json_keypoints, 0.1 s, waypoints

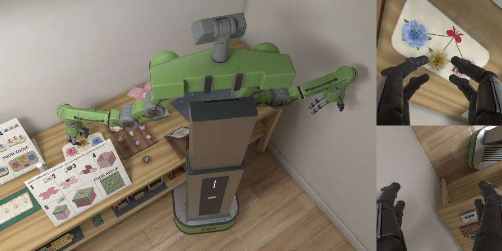R 79 -608 274, 0 -1 -100, 0 100 -1, 126, tips 18 -74 147, 18 74 147, -18 74 147, -18 -74 147. L 153 698 90, 0 1 -100, -80 60 1, 37, tips 18 27 147, 18 -26 146, -18 -26 147, -18 26 147. Base. Camera -792 218 1602, 54 -7 -84, -12 -99 0
{"right": {"points": [78.4, -607.2, 393.5, 78.5, -681.1, 274.0, 78.5, -535.0, 273.0], "thumb": [18.4, -73.8, 146.7], "index": [18.4, 73.7, 146.7], "middle": [-18.4, 73.7, 146.7], "ring": [-18.4, -73.7, 146.7]}, "left": {"points": [153.2, 697.1, 209.5, 130.2, 715.4, 89.7, 175.9, 681.2, 89.3], "thumb": [18.5, 26.8, 146.6], "index": [18.4, -26.3, 146.4], "middle": [-18.4, -25.9, 146.9], "ring": [-18.4, 26.5, 146.6]}, "base": [0.0, 0.0, 0.000]}

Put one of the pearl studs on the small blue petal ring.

{"right": {"points": [78.8, -608.2, 393.5, 78.6, -681.1, 273.4, 78.6, -535.0, 273.5], "middle": [-18.4, 73.6, 146.7]}, "left": {"points": [208.5, 640.2, 213.2, 186.0, 658.2, 93.3, 230.1, 621.9, 93.1], "thumb": [18.5, 26.2, 147.4], "index": [18.4, -26.8, 147.2], "middle": [-18.4, -25.5, 146.8], "ring": [-18.4, 26.5, 146.5]}, "base": [0.0, 0.1, 0.000]}
